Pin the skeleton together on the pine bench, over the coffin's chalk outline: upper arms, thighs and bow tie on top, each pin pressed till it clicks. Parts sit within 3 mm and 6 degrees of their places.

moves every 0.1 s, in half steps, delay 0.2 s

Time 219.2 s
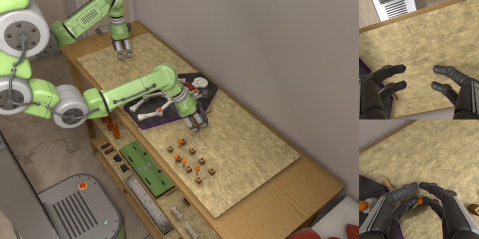C547 R524717448552585500499500400010t518486646i518512646m482516646r482486646e424661411 L443700532500600500465500594049t519533632i518467632m482467632r482533632e379662497

Rm500504501r500495501
Rm500505501
R499498498m500505501
R499492498m500505501
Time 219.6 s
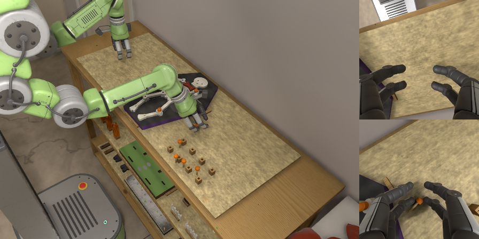C547 R524717448552585500499500400021t518481646i518518647m482517646r482481646e424661411 L444700532500600500465500594049t519533632i518467632m482467632r482533632e379662497

R498482500
R498468500501502502500m500500501r500501500
R499458498504508507500m500498500r500502500
R501462496513520516500
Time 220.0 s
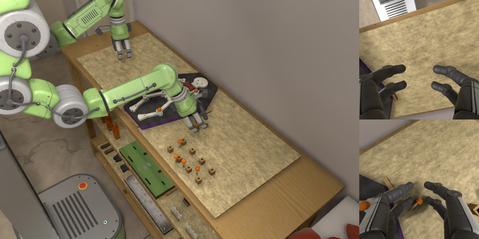C547 R524715448552585500499500400021t518481646i518518647m482521647r482479647e424660411 L444700532500600500465500594049t519533632i518467632m482467632r482533632e379662497

R501474494516534525500m500498499
R502490490520546534500
R504498491519554540500
R505504489516558541500
